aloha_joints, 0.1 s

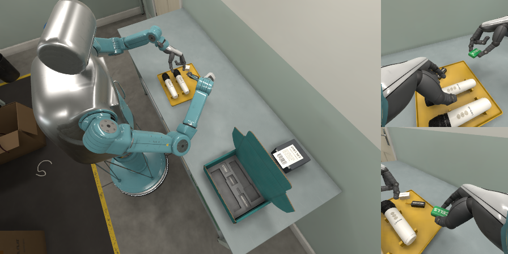R joints 53 12 -41 85 48 -65 35, 570 27 116, -17 52 -84, 95 32 0, 14, tips 16 26 124, 15 66 125, 6 44 64. L joints 33 43 -23 115 59 -75 53, 486 180 113, -17 -57 -80, -98 -1 22, 35, tips 15 -13 125, 15 -82 125, 6 -44 74. Torso joints 283. Base. Camera 244 -614 939, 16 44 -88, 91 -40 -3
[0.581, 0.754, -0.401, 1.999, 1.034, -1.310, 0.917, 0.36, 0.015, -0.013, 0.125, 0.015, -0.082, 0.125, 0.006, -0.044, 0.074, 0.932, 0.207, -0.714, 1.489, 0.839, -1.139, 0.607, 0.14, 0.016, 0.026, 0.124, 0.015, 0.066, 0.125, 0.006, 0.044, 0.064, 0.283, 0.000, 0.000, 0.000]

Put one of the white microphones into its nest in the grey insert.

[0.594, 0.711, -0.454, 1.940, 0.989, -1.305, 0.897, 0.37, 0.015, -0.012, 0.125, 0.016, -0.082, 0.126, 0.006, -0.044, 0.074, 0.890, 0.341, -0.660, 1.681, 0.848, -1.210, 0.718, 0.00, 0.017, 0.039, 0.121, 0.017, 0.054, 0.121, 0.006, 0.044, 0.063, 0.282, 0.000, 0.000, 0.000]
